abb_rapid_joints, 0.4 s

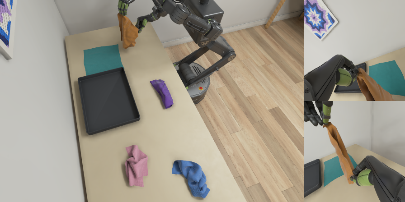R joints 113 22 -101 120 51 -95 164, 507 -26 958, 59 42 -69, 63 -78 6, 0, tips 13 41 125, 18 52 126, 5 50 125, -12 47 122, -28 49 109. L joints 122 -1 -89 62 60 -94 77, 602 -19 1129, 36 10 -93, -87 -32 -38, 0, tips 14 -47 121, 22 -57 126, 4 -54 123, -12 -52 122, -28 -54 109. Torso joints 259. Base. Camera 789 1081 1835, -17 -49 -85, -95 33 0
T_ROB_R: MoveAbsJ [113.0,22.3,-100.9,120.4,50.7,-94.8,164.3], vmax, fine, tool0;
T_ROB_R: g_MoveTo 0.0;
T_ROB_R: Set_thumb [12.9,40.7,125.0];
T_ROB_R: Set_index [17.7,51.7,125.8];
T_ROB_R: Set_middle [4.7,49.5,125.2];
T_ROB_R: Set_ring [-12.4,46.6,121.9];
T_ROB_R: Set_little [-27.5,49.3,109.5];
T_ROB_L: MoveAbsJ [122.4,-0.8,-89.0,62.1,60.0,-93.7,77.0], vmax, fine, tool0;
T_ROB_L: g_MoveTo 0.0;
T_ROB_L: Set_thumb [14.2,-47.4,121.0];
T_ROB_L: Set_index [22.0,-56.8,125.6];
T_ROB_L: Set_middle [3.9,-54.3,123.5];
T_ROB_L: Set_ring [-12.5,-52.3,121.7];
T_ROB_L: Set_little [-28.0,-54.5,109.3];
Set_torso [258.9];
Set_base [0.0,0.0,0.0];

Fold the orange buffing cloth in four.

T_ROB_R: MoveAbsJ [116.7,28.5,-99.0,124.4,54.0,-89.0,154.3], vmax, fine, tool0;
T_ROB_R: g_MoveTo 0.2;
T_ROB_R: Set_thumb [17.5,64.1,115.5];
T_ROB_R: Set_index [19.3,36.7,119.9];
T_ROB_R: Set_middle [4.9,44.1,122.4];
T_ROB_R: Set_ring [-12.4,46.5,122.0];
T_ROB_R: Set_little [-27.5,49.9,109.4];
T_ROB_L: MoveAbsJ [121.0,3.7,-89.0,65.4,61.9,-91.7,77.9], vmax, fine, tool0;
T_ROB_L: Set_thumb [17.0,-57.5,116.4];
T_ROB_L: Set_index [20.6,-46.5,121.4];
T_ROB_L: Set_middle [4.0,-53.5,123.2];
T_ROB_L: Set_ring [-12.5,-52.5,121.7];
T_ROB_L: Set_little [-27.9,-55.3,109.3];
Set_base [0.0,0.2,0.0];
